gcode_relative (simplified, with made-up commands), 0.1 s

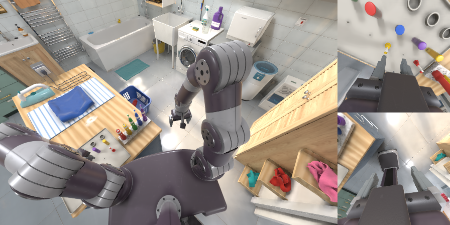R 318 -144 271, 0 0 -100, 0 -100 0, 94. L 247 447 112, 0 -2 -100, 85 -53 1, 42. Base. Camera 10 -12 892, 53 -11 -84, -21 -98 0

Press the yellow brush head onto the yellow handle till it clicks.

T1 G91 G1 X-0.3 Y0.3 Z0.1
T2 G91 G1 X-4.3 Y5.4 Z-3.2
